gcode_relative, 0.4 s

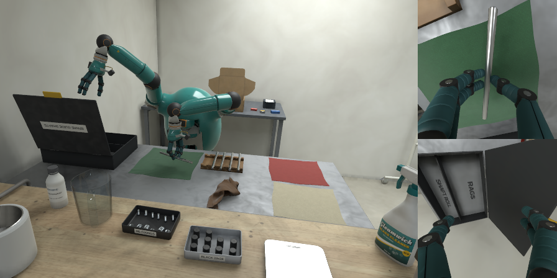R 590 -344 360, 25 -25 -93, 97 1 26, 120, tips 0 -69 145, 12 68 147, -12 68 146. L 550 44 61, 0 0 -100, 93 -36 0, 8, tips 0 13 145, 12 -12 146, -12 -12 146. Base. Camera 1723 395 621, -92 -15 -36, -17 99 3

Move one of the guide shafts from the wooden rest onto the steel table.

T2 G91 G1 X13.5 Y-23.8 Z-9.3 A0.0 B0.1 C11.9 S0.0
